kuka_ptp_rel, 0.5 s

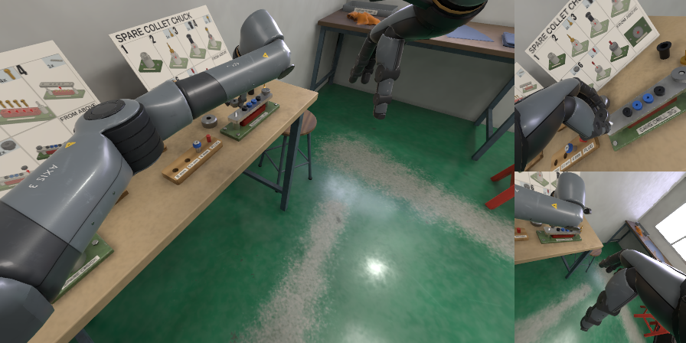R joints 72 71 -27 109 -103 102 -133, 499 -159 270, 0 0 -100, 100 0 0, 96, tips 17 -13 122, 29 106 123, 6 107 125, -18 107 121. L joints 85 22 -65 53 47 -103 99, 738 114 108, -2 0 -100, -51 -86 1, 23, tips 18 -26 124, 25 -67 125, 6 -64 124, -14 -43 56. Torso joints 546. Base. Camera 130 5 452, 69 5 -73, 7 -100 0

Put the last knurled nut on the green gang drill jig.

R: PTP_REL {A1 0.06, A2 -0.09, A3 -0.08, A4 -0.07, A5 -0.06, A6 0.01, A7 -0.01}
L: PTP_REL {A1 -2.70, A2 1.08, A3 -0.06, A4 3.67, A5 -1.32, A6 -0.39, A7 1.91}
L: GRIP(7.9)
